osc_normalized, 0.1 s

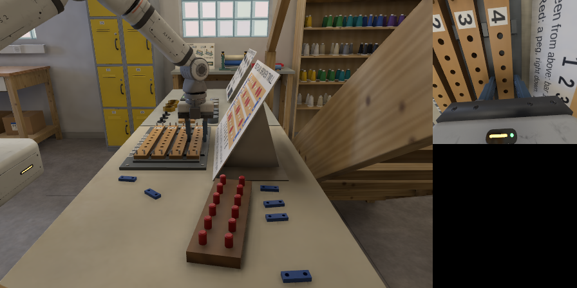R 554 403 28, 0 0 -100, 100 0 0, 41. Camera 636 -512 348, -2 94 -35, 100 2 -1

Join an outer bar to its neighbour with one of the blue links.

[-0.030, -0.043, 0.079, -0.001, 0.001, -0.076, 0.26]
